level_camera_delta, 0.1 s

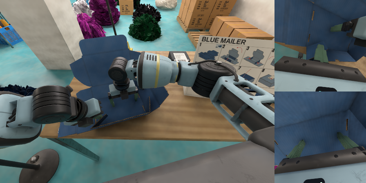R -66 458 319, 0 100 0, 96 0 29, 109. L -160 401 206, 17 93 34, 92 -27 28, 0. Base. Head -13 50. Camera 473, 0 76 65, 100 0 0

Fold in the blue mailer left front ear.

R500521500499500500501 L505502500499500502500 B500500500 E499500
